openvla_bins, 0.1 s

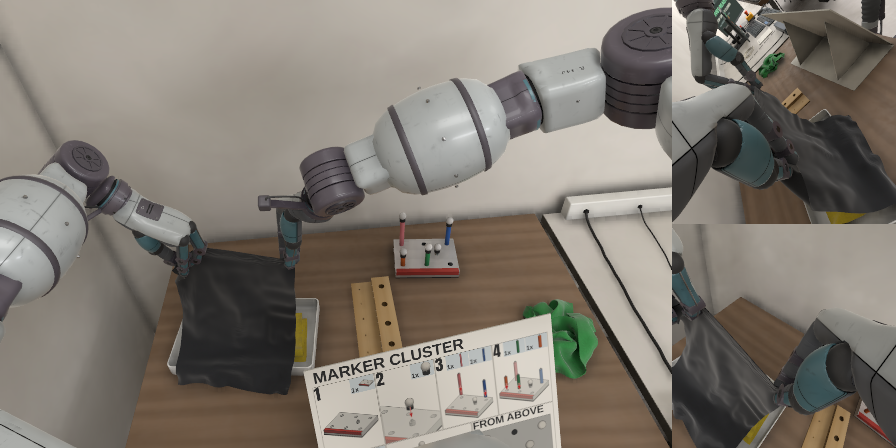R -92 60 917, -16 84 52, -26 -55 80, 0, tips 19 47 154, 26 61 154, 6 59 154. L -296 77 922, 7 65 76, -100 0 9, 0, tips 17 -51 153, 33 -61 155, 7 -67 157. Base. Camera 931, -6 -74 -66

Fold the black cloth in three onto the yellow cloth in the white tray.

129 128 135 128 128 128 0 128 128 128 128 128 128 128 128 128 129 128 134 128 128 128 0 128 128 128 128 128 128 128 128 128 128 128 128
